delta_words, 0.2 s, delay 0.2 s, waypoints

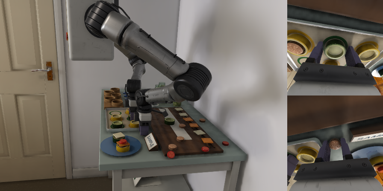R 19 475 971, 0 100 0, 15 0 -99, 32. L -40 472 1150, 0 100 0, 16 0 -99, 65. Base. Camera 495, 1 29 96, 100 -4 0

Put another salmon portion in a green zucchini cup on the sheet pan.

R up 4 tipaway 0 close 1 L up 5 tipaway 0 B500500500
